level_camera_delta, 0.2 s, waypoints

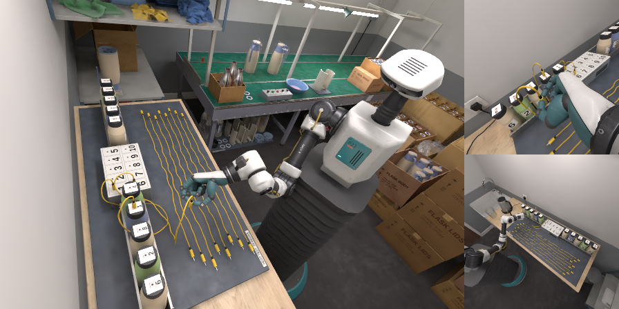R 4 606 390, -34 57 -75, -91 0 41, 1, tips 16 37 105, 18 59 107, 6 46 62, -10 43 56, -22 42 51. Base. Camera 870, 15 68 71, 98 -21 0

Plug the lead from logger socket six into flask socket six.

R501499501500500499499t501505497i501494497m500499501r500500500l501499501 B513553500
